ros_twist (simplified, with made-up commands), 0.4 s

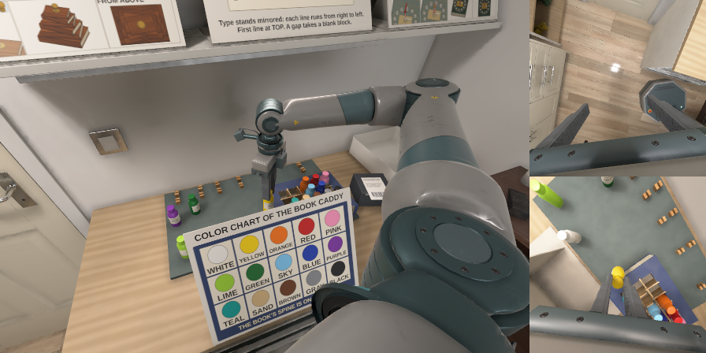R 469 -434 162, 0 1 -100, 34 -94 -1, 23. L 436 545 332, 0 0 -100, 0 -100 0, 128. Base. Head -45 42. Camera 113 -59 696, 52 -53 -67, -71 -71 0

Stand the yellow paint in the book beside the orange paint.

right_twist: {linear: {x: 0.002, y: -0.215, z: 0.038}, angular: {x: 0.00, y: 0.00, z: 0.00}}
right_gripper: {position: 0.000}
left_twist: {linear: {x: 0.000, y: 0.000, z: 0.000}, angular: {x: 0.00, y: 0.00, z: 0.00}}
left_gripper: {position: 0.128}
cmd_vel: {linear: {x: 0.000, y: 0.000}, angular: {z: 0.000}}
head: {pan: 0.00, tilt: 0.00}
